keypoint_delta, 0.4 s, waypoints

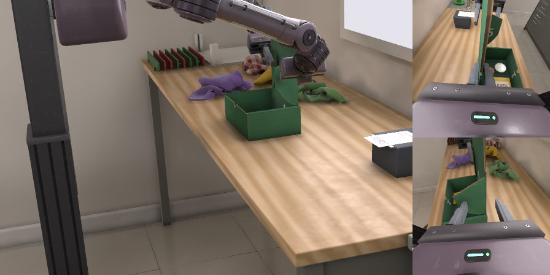R 215 410 1716, -8 45 89, 100 -1 10, 61. L 179 409 1920, 19 46 -87, -98 0 -21, 10. Base. Camera 585, -2 31 95, 100 7 0

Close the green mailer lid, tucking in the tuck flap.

R511500519478500494499501505 L500500500510500502491500498 B500500500
